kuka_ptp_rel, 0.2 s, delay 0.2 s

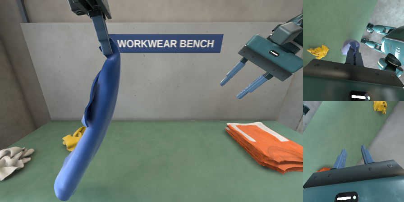R joints 126 57 -82 94 118 -92 -97, 448 -230 1245, 35 41 -84, 48 69 54, 44. L joints 152 12 -123 52 -26 110 136, 427 104 1344, 2 -17 -98, -99 -14 0, 3. Torso joints 356. Base. Head 0 20. Camera 122 0 1325, 94 0 -34, 0 -100 0

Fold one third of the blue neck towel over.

R: PTP_REL {A1 -0.38, A2 3.22, A3 1.07, A4 -1.51, A5 1.06, A6 -0.24, A7 1.34}
R: GRIP(61.2)
L: GRIP(0.0)
